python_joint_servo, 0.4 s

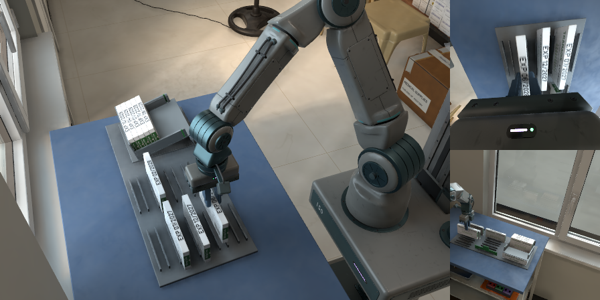R joints -111 -30 -112 121 -37 52 108, 453 -104 122, 0 -2 -100, 100 5 0, 15. Torso joints 524. Base. Camera 648 541 976, -23 -66 -71, -94 34 0
arm.servo_j([-1.934, -0.531, -1.957, 2.116, -0.653, 0.915, 1.878])
arm.gripper.move(0.015)
torso.move(0.524)
base.move(0.000, 0.000, 0.000)

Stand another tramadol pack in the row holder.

arm.servo_j([-1.804, -0.582, -1.951, 1.955, -0.645, 1.050, 1.668])
arm.gripper.move(0.011)
